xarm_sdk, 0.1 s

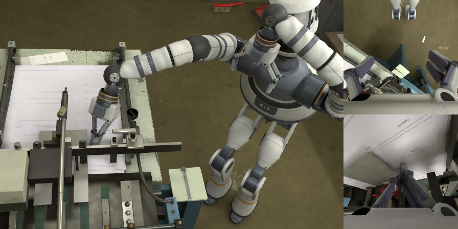R 650 -348 838, 53 12 -84, -23 97 -1, 0. L 278 -35 1068, 0 0 -100, 0 100 0, 120. Camera 1240 228 1863, -61 -33 -72, -58 80 13
right.set_servo_cartesian([649.9, -348.0, 837.9, -179.6, 32.7, -166.7])
right.set_gripper_position(0)
left.set_servo_cartesian([278.1, -34.9, 1068.4, -180.0, 0.1, -179.9])
left.set_gripper_position(850)

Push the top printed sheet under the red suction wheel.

right.set_servo_cartesian([650.7, -345.8, 833.9, -179.8, 32.7, -166.7])
right.set_gripper_position(3)
left.set_servo_cartesian([278.9, -35.0, 1068.2, -180.0, 0.0, -179.9])
